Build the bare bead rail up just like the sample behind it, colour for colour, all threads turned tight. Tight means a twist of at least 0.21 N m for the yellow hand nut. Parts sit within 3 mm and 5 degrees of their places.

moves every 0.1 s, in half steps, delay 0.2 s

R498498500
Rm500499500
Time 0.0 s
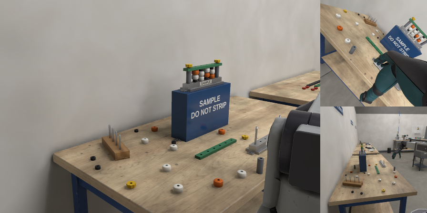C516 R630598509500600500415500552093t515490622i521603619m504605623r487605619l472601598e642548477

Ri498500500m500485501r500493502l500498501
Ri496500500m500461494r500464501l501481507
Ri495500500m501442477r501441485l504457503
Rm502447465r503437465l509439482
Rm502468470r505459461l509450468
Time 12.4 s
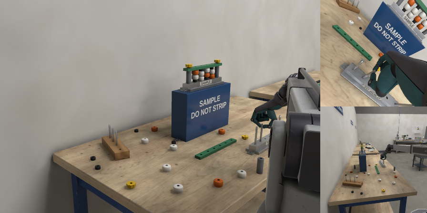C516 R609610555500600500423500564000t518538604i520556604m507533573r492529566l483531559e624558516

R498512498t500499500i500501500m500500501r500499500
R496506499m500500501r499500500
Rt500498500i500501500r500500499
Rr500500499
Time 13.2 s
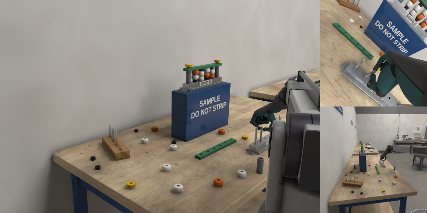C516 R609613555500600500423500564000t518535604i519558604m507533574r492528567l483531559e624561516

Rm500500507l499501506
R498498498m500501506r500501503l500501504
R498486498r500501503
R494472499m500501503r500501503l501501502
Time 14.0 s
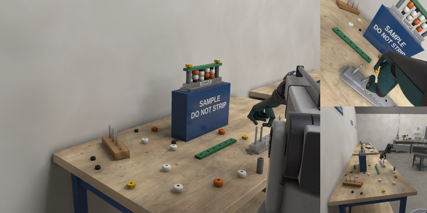C516 R607608555500600500423500564004t518531604i518565605m507535586r492531576l482532567e622556516

R396468492
R390474491
R390482491
R391488493
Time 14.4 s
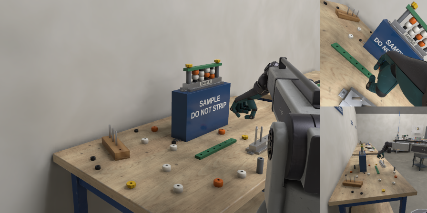C516 R584598553500600500423500564004t518531604i518565605m506536586r492532578l482533570e605549514

R391496493
R389502493
R389506493
R389508493
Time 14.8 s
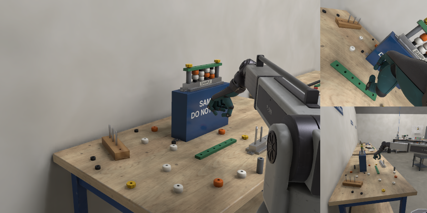C516 R561596552500600500423500564005t518531604i518565605m506536586r492532578l482533571e585546512

R391510493
R389510495
R389508493
R391506493
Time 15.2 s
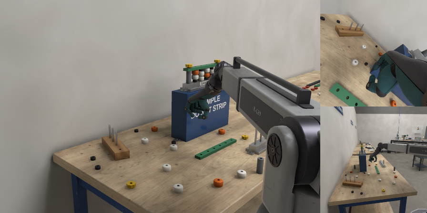C516 R536598550500600500423500564005t518531604i518565605m506536586r492532578l482533571e564548510

R389504493
R391502493
R391502493
R389502493
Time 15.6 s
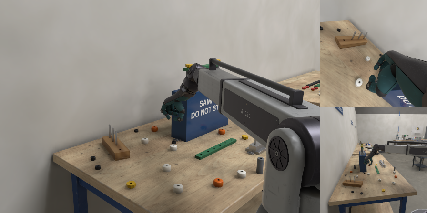C516 R512599549500600500423500564005t518531604i518565605m506536586r492532578l482533571e544549509

R391500493
R391502493
R389504493
R391506493
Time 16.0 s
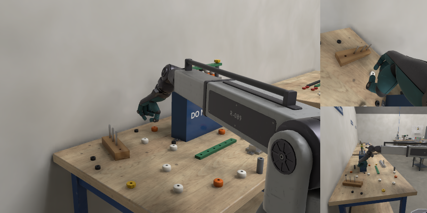C516 R488600547501600500423501564005t518531604i518565605m506536586r492532578l482533571e523549509

R399508493
R411512495
R438516496
R467518496
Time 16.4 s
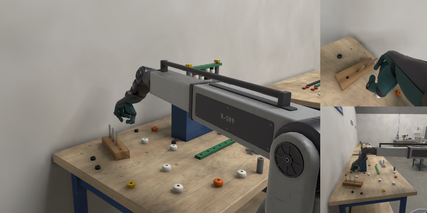C516 R465601545501600500423501564005t518531604i518565605m506536586r492532578l482533571e503550508

R488512500
hold
hold
hold
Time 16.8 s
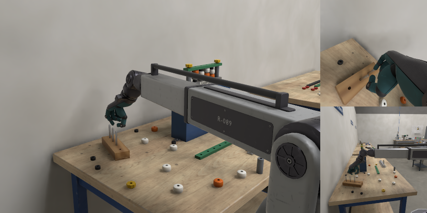C516 R459604545500600500423500564005t518531604i518565605m506536586r492532578l482533571e495553508

hold
R500500500
R502500500
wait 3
R498514500
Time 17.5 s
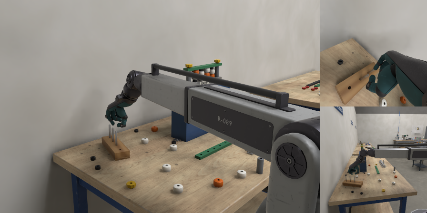C516 R459604545500600500423500564005t518531604i518565605m506536586r492532578l482533571e495553508

R498526500
R498534500
R500536500t500502500i500498500
R500532500t500505500i500495499
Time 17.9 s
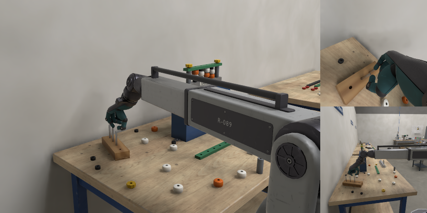C516 R459608545500600500423500564005t518531604i518565605m506536586r492532578l482533571e495556508

R500522500
R498512500i501495499
Rt500502500i501495499
hold
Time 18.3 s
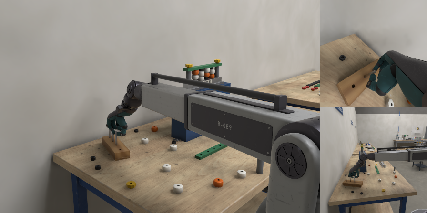C516 R459614545500600500423500564000t518535604i519560604m506536586r492532578l482533571e495562508

Rt500502500i501495499
Rt500499500i500499500
Rt500501498i500498498m500499498r500499497l501499498
Rm500498496r500499496l501499496
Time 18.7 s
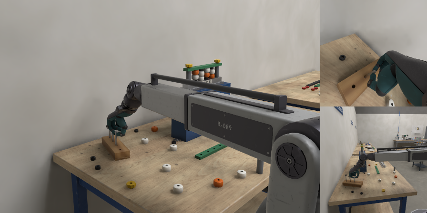C516 R459614545500600500423500564000t518537604i520556604m506536586r492532578l482533571e495562508

Rt500504498i500497498m500498496
Rm500498496r500499496l501499496
Rm500498496r500499496l501499496
R500498500m500499496r500499496
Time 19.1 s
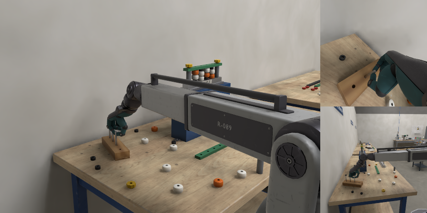C516 R459614545500600500423500564000t518537603i519556603m506535583r492531575l482532567e495562508

R500488500m500499496r500499496l501500497
R500476500i501496498m500499497r500499496
R498466500m500500497l501500498
R504458499m500500497r500500497
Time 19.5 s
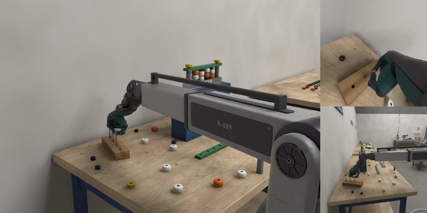C516 R459612545500600500423500564000t517538604i519556603m506533578r492529571l483531563e495561508

R529462500r500500497
R557472501m500500498
R584476502r499500497
R598480503l500500499
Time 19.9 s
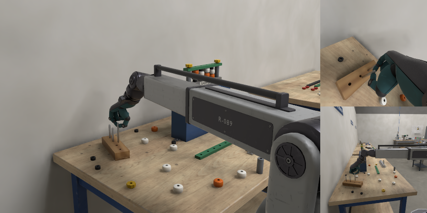C516 R463605545500600500423500564000t517538604i520556603m506533575r492529568l483531561e497554508

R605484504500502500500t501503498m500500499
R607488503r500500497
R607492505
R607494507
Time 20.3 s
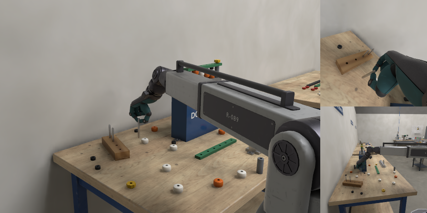C516 R485600546500600500424499565000t518538604i520556603m506533574r492529567l483531559e516551507

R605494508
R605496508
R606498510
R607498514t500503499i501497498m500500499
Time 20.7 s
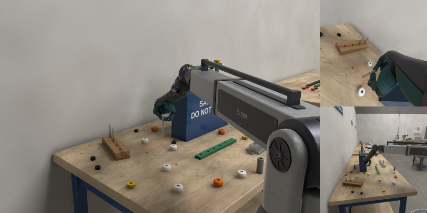C516 R509599547499600500424499564000t518538603i520555603m506533574r492529566l483530559e537549507

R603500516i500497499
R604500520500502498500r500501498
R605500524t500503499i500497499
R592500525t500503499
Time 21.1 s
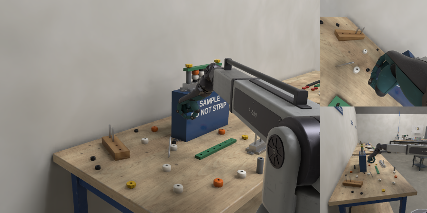C516 R533599550499600500424499565000t518540602i520552602m507533573r492529566l483530559e557549509

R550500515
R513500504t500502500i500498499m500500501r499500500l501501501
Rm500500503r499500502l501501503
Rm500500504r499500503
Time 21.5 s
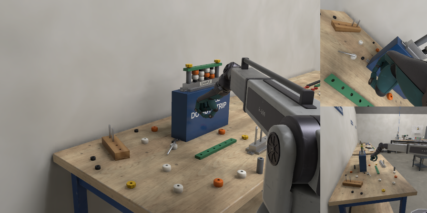C516 R549599554499600500424499565000t518541603i520552602m507533573r492530565l482530559e572549514

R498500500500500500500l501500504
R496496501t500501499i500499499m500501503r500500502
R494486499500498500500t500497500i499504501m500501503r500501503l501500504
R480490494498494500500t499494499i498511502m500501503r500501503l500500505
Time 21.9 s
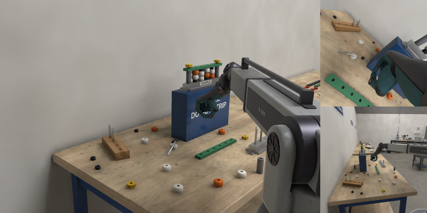C516 R549599554500600500424499565000t518541604i520552602m507533576r492530569l482531562e573549514

R457512486498490500500t500491501i498512502m500501503r500501503l500500505
R435536482498486502500t500492502m500501503r499501503l500500504
R423548481496484503500m500501503r499501503l500501502
R419556481496484501500t500497500m500501503l501501502
